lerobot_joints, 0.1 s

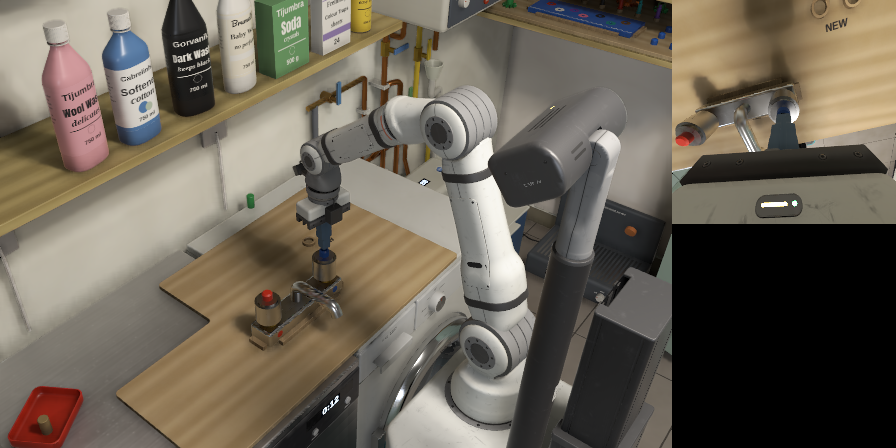R joints 5 15 113 0 52 4, 511 -43 156, -1 0 -100, -17 -99 0, 0. Torso joints 480. Base. Camera -306 886 1147, 51 -61 -61, -77 -64 0
{"j1.pos": 5.4, "j2.pos": 14.9, "j3.pos": 113.1, "j4.pos": -0.2, "j5.pos": 52.4, "j6.pos": 4.4, "grip.pos": 0, "t1.pos": 480.1, "forward.pos": 0.0, "left.pos": 0.0, "turn_left.pos": 0.0}

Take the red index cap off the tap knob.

{"j1.pos": 5.1, "j2.pos": 14.7, "j3.pos": 112.9, "j4.pos": -0.2, "j5.pos": 52.8, "j6.pos": 4.7, "grip.pos": 0, "t1.pos": 480.4, "forward.pos": 0.1, "left.pos": 0.0, "turn_left.pos": 0.0}
